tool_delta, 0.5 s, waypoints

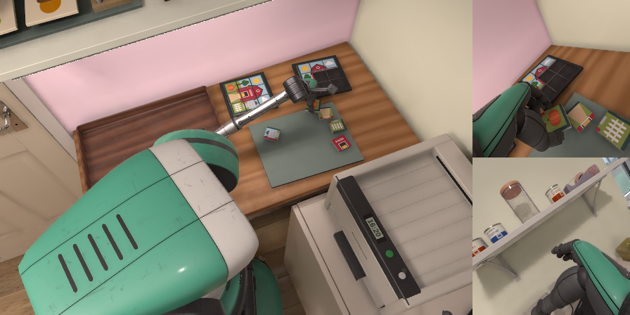R 364 718 48, 57 15 81, 81 -26 -52, 96, tips 15 -12 123, 21 106 124, 4 106 125, -13 107 122, -28 104 102. L 187 1036 792, 22 97 -5, -21 0 -98, 28, tips 15 -17 124, 15 -74 125, 6 -45 63, -10 -43 55, -22 -42 51. Base. Camera 1096, -6 87 49, 100 7 0

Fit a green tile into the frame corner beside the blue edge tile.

R500500500t500500500 L496448497486500565485t501486498i502514497m500500500r500501500l500500500 B500500500
